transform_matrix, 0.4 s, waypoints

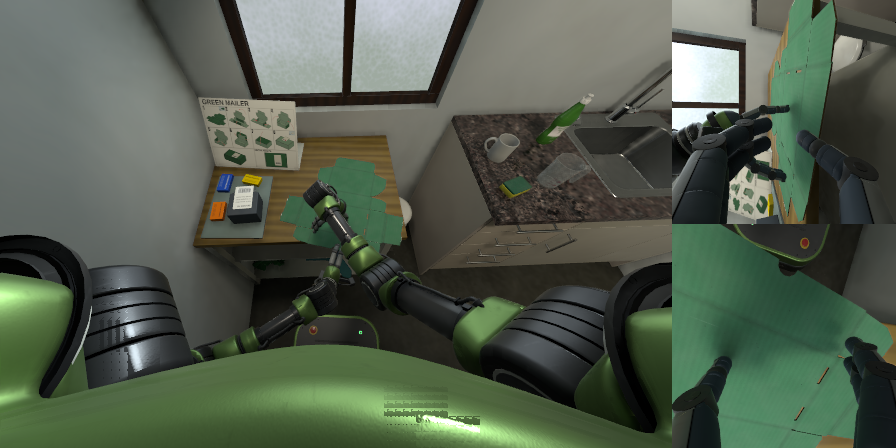R 530 43 35, -4 12 -99, -34 93 13, 125, tips 0 -68 148, 12 74 147, -12 74 147. L 404 3 61, 94 -23 -24, -23 6 -97, 26, tips 0 22 145, 12 -21 146, -12 -21 146. Base. Camera 97 4 864, 47 2 -88, 4 -100 0
right matrix: -0.939 -0.341 -0.044 0.530 -0.344 0.931 0.124 0.043 -0.001 0.132 -0.991 0.035; gripper: 0.125; thumb: 0.000 -0.068 0.148; index: 0.012 0.074 0.147; middle: -0.012 0.074 0.147
left matrix: -0.237 -0.231 0.944 0.404 -0.972 0.062 -0.229 0.003 -0.006 -0.971 -0.239 0.061; gripper: 0.026; thumb: 0.000 0.022 0.145; index: 0.012 -0.021 0.146; middle: -0.012 -0.021 0.146
base: 0.000 0.000 0.000

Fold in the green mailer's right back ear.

right matrix: -0.940 -0.339 -0.050 0.529 -0.342 0.930 0.134 0.043 0.001 0.143 -0.990 0.049; gripper: 0.126; thumb: 0.000 -0.074 0.146
left matrix: -0.237 -0.230 0.944 0.403 -0.971 0.063 -0.229 0.003 -0.007 -0.971 -0.239 0.061
